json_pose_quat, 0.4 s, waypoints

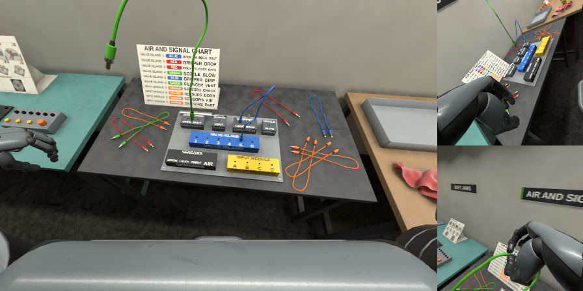R 513 103 628, 17 57 -80, 95 13 29, 0, tips 17 36 107, 25 53 108, 6 45 64, -14 43 56. L 332 470 306, -1 1 -100, -76 65 1, 25, tips 17 -26 123, 25 -67 125, 6 -67 124, -14 -68 121. Base. Head 0 57. Camera 120 0 715, 54 0 -84, 0 -100 0
{"right": {"position": [0.513, 0.103, 0.628], "rotation": [0.119, -0.591, -0.743, -0.292], "gripper": 0.000, "thumb": [0.017, 0.036, 0.107], "index": [0.025, 0.053, 0.108], "middle": [0.006, 0.045, 0.064], "ring": [-0.014, 0.043, 0.056]}, "left": {"position": [0.332, 0.470, 0.306], "rotation": [0.002, 0.421, -0.907, -0.004], "gripper": 0.025, "thumb": [0.017, -0.026, 0.123], "index": [0.025, -0.067, 0.125], "middle": [0.006, -0.067, 0.124], "ring": [-0.014, -0.068, 0.121]}, "base": [0.000, 0.000, 0.000], "head": [-0.001, 0.999]}

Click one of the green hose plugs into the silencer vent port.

{"right": {"position": [0.459, 0.097, 0.549], "rotation": [0.024, -0.633, -0.767, -0.099], "thumb": [0.018, 0.042, 0.104], "index": [0.024, 0.047, 0.105], "middle": [0.006, 0.045, 0.063], "ring": [-0.013, 0.043, 0.056]}, "left": {"position": [0.332, 0.469, 0.306], "thumb": [0.016, -0.026, 0.123], "ring": [-0.015, -0.067, 0.121]}}
